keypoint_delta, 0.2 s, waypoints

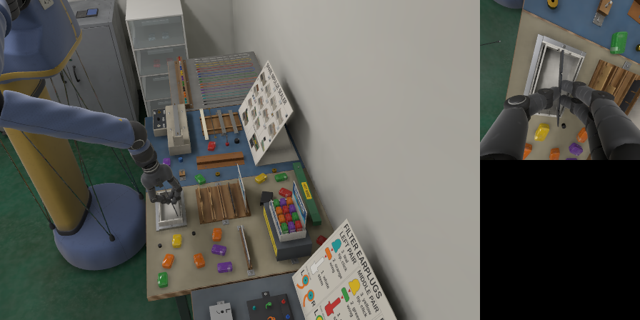R -301 1119 1035, 19 98 9, 88 -21 42, 0, tips 0 -10 175, 15 9 177, -15 9 177. Base. Camera 1188, -2 67 74, 100 3 0

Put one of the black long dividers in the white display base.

R499501499501499502501499502t500523487i500482491m500481491 B500500500
